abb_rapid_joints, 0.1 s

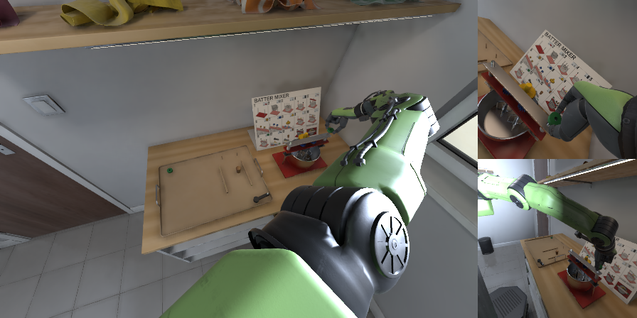R joints -53 89 30 56 96, 254 -766 215, 1 2 -100, 99 -15 0, 12, tips 15 28 124, 15 66 125, 7 45 63, -10 43 55. Torso joints 792. Base. Head -41 53. Camera 106 -49 739, 46 -40 -80, -65 -76 0
MoveAbsJ [-52.9,88.7,30.3,55.5,96.4], vmax, fine, tool0;
g_MoveTo 12.5;
Set_thumb [14.8,27.9,124.0];
Set_index [14.9,65.5,125.0];
Set_middle [6.8,45.2,62.6];
Set_ring [-9.9,42.9,55.4];
Set_torso [791.8];
Set_base [0.0,0.0,0.0];
Set_head [-40.8,52.7];

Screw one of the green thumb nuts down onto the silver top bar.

MoveAbsJ [-53.0,88.2,32.0,52.4,97.9], vmax, fine, tool0;
g_MoveTo 0.0;
Set_thumb [15.5,41.6,120.2];
Set_index [17.3,53.5,122.1];
Set_middle [6.8,45.2,62.5];
Set_ring [-9.9,42.9,55.3];
